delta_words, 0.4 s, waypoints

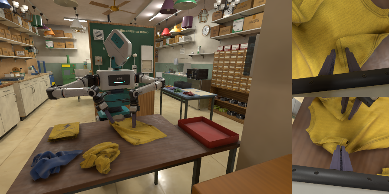R -245 424 983, 39 90 19, 49 -2 -87, 3. L -89 489 1055, 0 100 1, 9 0 100, 32. Base. Camera 1306, 0 24 97, 100 0 0

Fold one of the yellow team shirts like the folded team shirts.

R close 3 L down 1 away 4 close 19
